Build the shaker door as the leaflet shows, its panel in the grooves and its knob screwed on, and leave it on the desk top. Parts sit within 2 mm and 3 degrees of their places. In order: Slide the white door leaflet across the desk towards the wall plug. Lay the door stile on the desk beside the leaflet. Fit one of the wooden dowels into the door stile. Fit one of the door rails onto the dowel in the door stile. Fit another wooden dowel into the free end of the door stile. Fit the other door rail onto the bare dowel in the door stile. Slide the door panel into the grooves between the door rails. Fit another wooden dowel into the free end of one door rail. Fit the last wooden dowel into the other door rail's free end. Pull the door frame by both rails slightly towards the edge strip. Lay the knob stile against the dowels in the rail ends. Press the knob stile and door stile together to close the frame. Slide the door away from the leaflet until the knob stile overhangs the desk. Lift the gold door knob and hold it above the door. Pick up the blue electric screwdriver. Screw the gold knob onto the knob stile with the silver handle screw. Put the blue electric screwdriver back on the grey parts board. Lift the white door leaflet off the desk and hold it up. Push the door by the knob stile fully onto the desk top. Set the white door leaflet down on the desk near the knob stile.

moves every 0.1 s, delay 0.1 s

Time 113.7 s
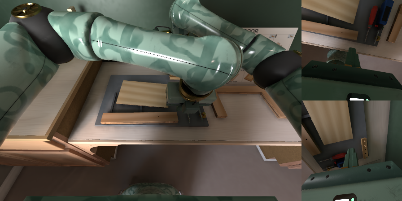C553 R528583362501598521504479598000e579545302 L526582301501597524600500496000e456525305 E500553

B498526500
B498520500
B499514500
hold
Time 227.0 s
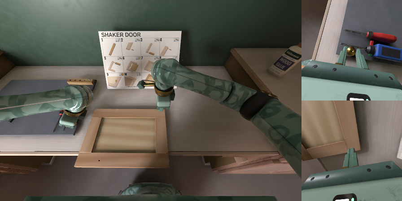C553 R514614320500600500502500600000e581570294 L411619309443582501502500600027e380556276 E500553

L500500499
hold
hold
L500499500500500500473
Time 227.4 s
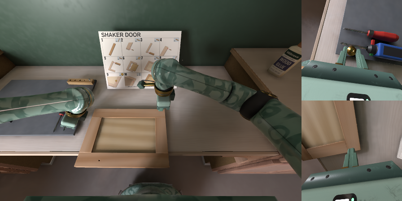C553 R514614320500600500502500600000e581570295 L411620309443582502503500600027e380557276 E500553

hold
hold
hold
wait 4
R491492502500500514540 L504492499
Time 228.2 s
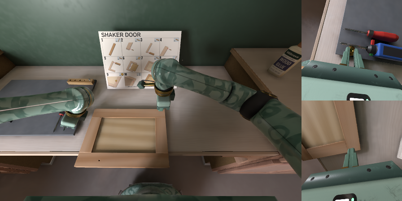C553 R514614320500600500502500600000e581570294 L411620309443582502503500600013e380557276 E500553

R483483504500500528540e515528480 L509484499
R481478506500500535540e516535473 L514478501498500497500
R481477506500500536515e512534472 L518479502495500492500
R480476506500500536500e507533472 L525484504490500484500
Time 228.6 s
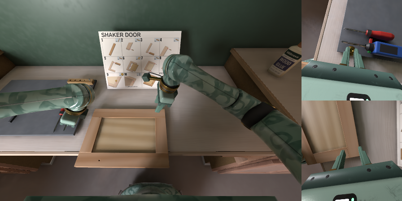C553 R509608322470595500502500600040e585579288 L414615309444583501503501600013e381553279 E500553

R480475506500501535500e501533472 L532489506486500478500
R481474506500501536500 L538491507485500473500
R482474505501500536500 L541492508486500470500
R484475505501500533500 L542491508489500468500
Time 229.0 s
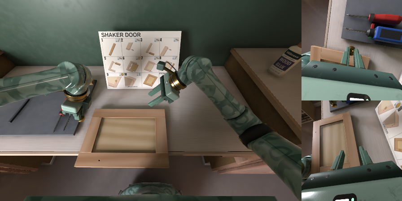C553 R501598324428569501502501600045e586592277 L427610311469594485506518598013e383552281 E500553

R487478505500501528500 L542491508490500467500
R491484503500501520500 L542490509493499466500e505520498
R496491502500501513500 L542489510495498466500e505524496
R498495501 L542489510497497466500
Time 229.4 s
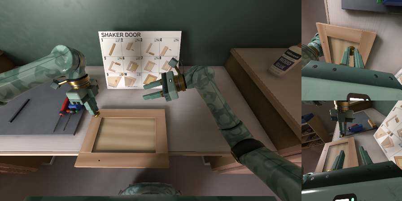C553 R495590326407536502502500600045e580601269 L444606314513594469517528594013e385558281 E500553

R499498500500500502500 L542488511499496466500
L541487512502493466500
L541487512504491467500
L540486513505489468500
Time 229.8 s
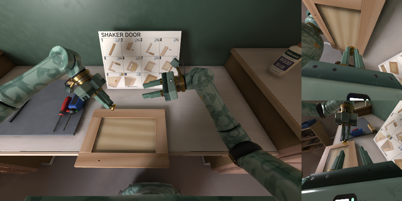C553 R495589327405531502503500600045e579602268 L462600319557576469523521595013e387568279 E500553

L539486514506487469500
L535487514507486473500
L530488512507486477500
L521491508505490484500
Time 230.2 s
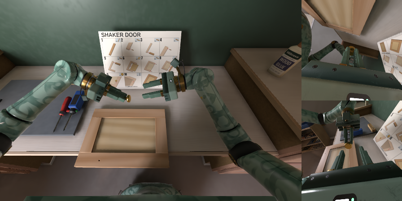C553 R495589327405531502503500600045e579602268 L478595324588546486513506599013e391581272 E500553

L512495505503493490500
hold
L502500500
hold
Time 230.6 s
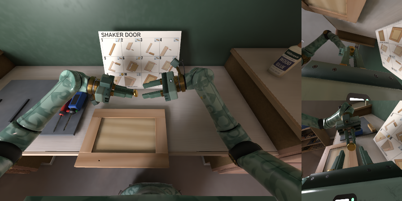C553 R495589327405531502503500600045e579602268 L484592327595531498502500600013e394588268 E500553

L501500499500500500500
hold
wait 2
R493503499
R486506498
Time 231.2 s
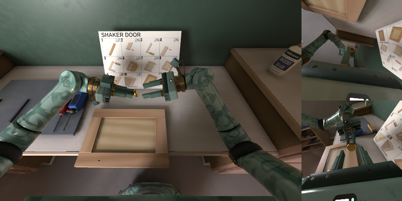C553 R495589327405531503503500600045e578602268 L484592327595531498502500600013e394588268 E500553

R483506498
R485505499
R487504500e486503499
R488503499
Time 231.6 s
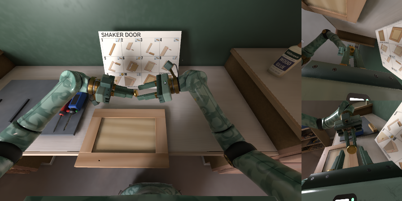C553 R488592327405531502503500600045e573603268 L484592327595531498502500600013e394588268 E500553

R492502499
hold
hold
R500499499500500500460
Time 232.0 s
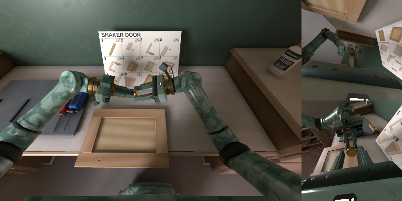C553 R485592327405531502503500600045e571604268 L484592327595531498502500600013e394588268 E500553

R500499499500500500460
R500499500500500500460
hold
hold
hold
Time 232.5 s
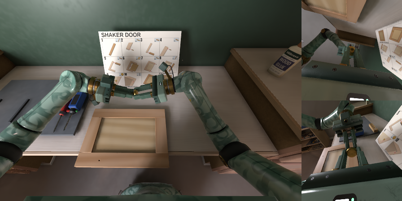C553 R485592327405531502503500600030e571603268 L484592327595531498502500600013e394588268 E500553

hold
hold
L500500499500500500523
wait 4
R500500499
L492497500
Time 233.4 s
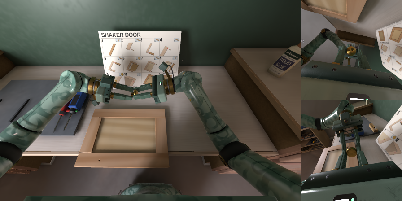C553 R485592327405531502503500600030e571603268 L484592327595531498502500600036e394588268 E500553

L479492500
R510499496499501494500 L468492500502503501514
R529498489497504483500 L464496499505508504500
R545498484496506475500 L464503500509514508500
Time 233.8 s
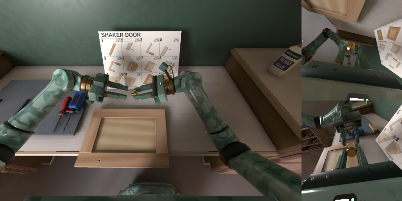C553 R487592326406534503503501600030e573603268 L476590327595532497504500600041e390586267 E500553

R551497482495506471500e551468516 L464509500512520512500
R551497482494506471500e547461518 L464513500514524513500
R552497482494507471500e545455519 L462514501514525514500
R553497481495507470500e541451518 L462514501513526514500
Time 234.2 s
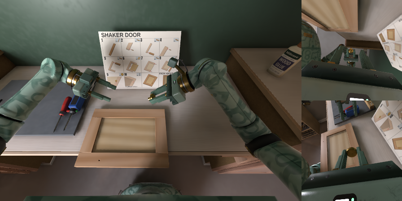C553 R506592319426566507514505599030e593592273 L461593328586546480530486595050e388578272 E500553

R554495481494506470500e535447516 L461513501513527513500
R554494481494506470500 L460513502512528512500
R554494481494507470500 L459514502511528513500
R552494482495507472500 L458514502509528513500
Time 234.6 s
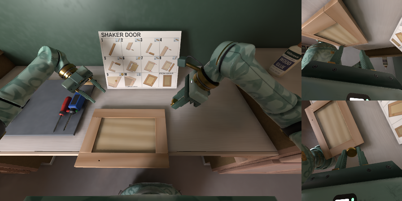C553 R528590311459591506526505597030e609571279 L445599329566564461565478573050e390570280 E500553

R548493483495506474500 L456514503508529513500e505474517
R538494486495504479500 L455514504507530512500e505471517
R525495491497503486500 L453513504505530512500e507474516
R513497495498502493500 L454512504503528512500e509480514
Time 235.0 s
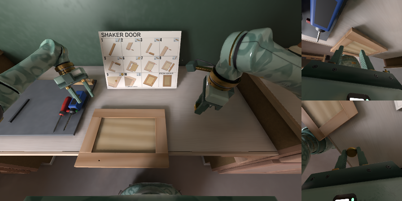C553 R546587304493600502535501594030e616552280 L427605330536578449591484539050e392560287 E500553

L456511504501525511500e509486511
R501499499500500499500 L464508503500520509500e508492508
L476506502500514507500e505497505
L488502501500508504500e503498502
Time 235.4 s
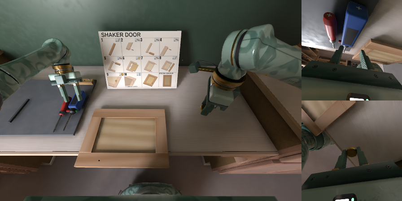C553 R550587303500600500537500593030e616549280 L410610332505583444600496504050e396554292 E500553

L496501500
hold
hold
hold
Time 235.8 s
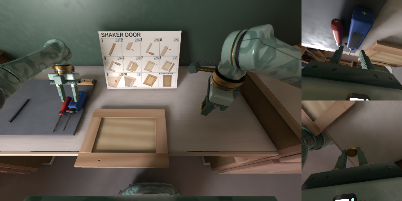C553 R550587303500600500537500593030e616548280 L407610333499583444600500497050e397554293 E500553

hold
L502508494501499500500
L503516490501498500500e492506492
L502520491e495505495
L501519496e501504500
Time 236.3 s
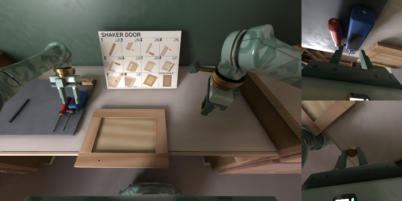C553 R550587303500600500537500593030e616549280 L408614331499583444600500499050e395556291 E500553

L501519499
L500517500
L500510500500500500500
hold
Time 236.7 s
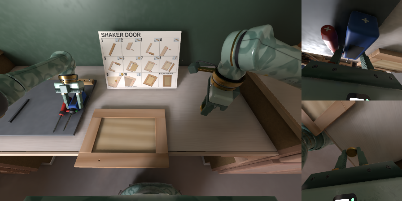C553 R550587303500600500537500593030e616549280 L408622330500583444600500499050e396558291 E500553

hold
hold
L500500500500500500460
L500500500500500500460
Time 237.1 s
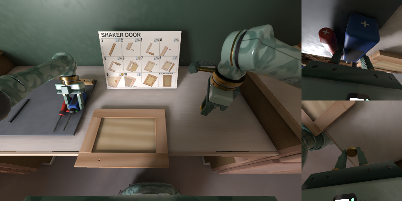C553 R550587303500600500537500593030e616549280 L408623330499583444600500499050e397559291 E500553

L500500499500500500490
L500500499500500500490
L500500499500500500490
hold
